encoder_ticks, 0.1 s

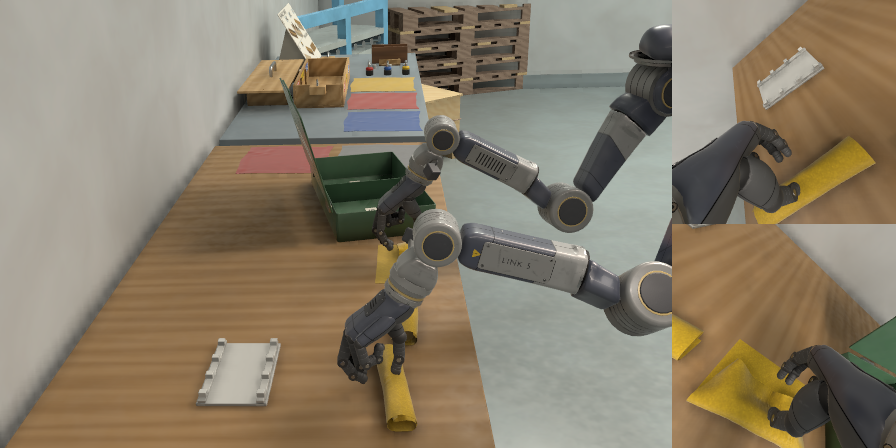R joints -18 44 13 76 -13 -91 4, 597 -124 890, -17 0 -99, 99 -3 -17, 39, tips 15 21 124, 24 75 125, 6 75 125, -10 40 66, -21 39 59. L joints 39 60 -47 59 38 -75 6, 642 355 890, -14 -1 -99, -99 -8 14, 36, tips 15 -21 124, 24 -72 126, 6 -72 125, -10 -40 66, -22 -39 60. Torso joints 564. Base. Camera 621 1350 1542, 7 -92 -38, -100 -6 -4
1846,2544,2200,2915,1906,1009,2091,39,15,21,124,24,75,125,6,75,125,-10,40,66,-21,39,59,2493,2734,1511,2716,2482,1191,2118,36,15,-21,124,24,-72,126,6,-72,125,-10,-40,66,-22,-39,60,564,0,0,2048

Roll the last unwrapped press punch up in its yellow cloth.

1836,2487,2197,2987,1911,1063,2094,27,15,30,122,23,67,124,6,68,123,-10,40,64,-21,39,59,2493,2734,1511,2717,2482,1191,2118,36,15,-21,124,24,-73,126,6,-72,125,-10,-40,66,-21,-39,60,564,0,0,2048
